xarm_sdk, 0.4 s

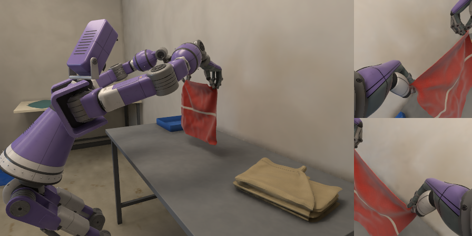R 686 -161 1165, 19 4 -98, 96 20 20, 0, tips 8 43 123, 21 46 124, 10 55 127, -12 47 122. L 689 118 1165, 18 -7 -98, -92 35 -20, 0, tips 11 -46 122, 22 -50 125, 2 -50 127, -12 -47 121. Base. Camera -15 -1122 1273, 45 87 -22, 89 -46 -1
right.set_servo_cartesian([686.5, -160.7, 1165.2, 168.6, 0.0, 101.6])
right.set_gripper_position(0)
right.move_thumb(7.7, 43.1, 122.8)
right.move_index(20.8, 45.6, 123.7)
right.move_middle(9.8, 55.2, 126.8)
right.move_ring(-12.5, 47.3, 122.0)
left.set_servo_cartesian([688.9, 117.6, 1165.2, -168.6, 0.0, -110.8])
left.set_gripper_position(0)
left.move_thumb(11.2, -45.9, 122.3)
left.move_index(21.8, -49.7, 125.5)
left.move_middle(2.4, -49.5, 127.0)
left.move_ring(-12.2, -46.7, 121.4)
base.move(0.0, 0.0, 0.0)

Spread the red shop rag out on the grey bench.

right.set_servo_cartesian([731.5, -157.8, 1144.1, 167.2, 0.2, 101.2])
right.set_gripper_position(3)
right.move_thumb(20.2, 80.7, 100.6)
right.move_index(18.4, 26.4, 112.5)
right.move_middle(4.8, 38.9, 118.4)
right.move_ring(-12.5, 47.3, 121.9)
left.set_servo_cartesian([733.8, 119.4, 1143.8, -167.2, 0.1, -110.8])
left.move_thumb(20.6, -81.0, 100.3)
left.move_index(17.9, -23.8, 111.5)
left.move_middle(5.7, -34.9, 118.2)
base.move(0.1, 0.0, 0.0)
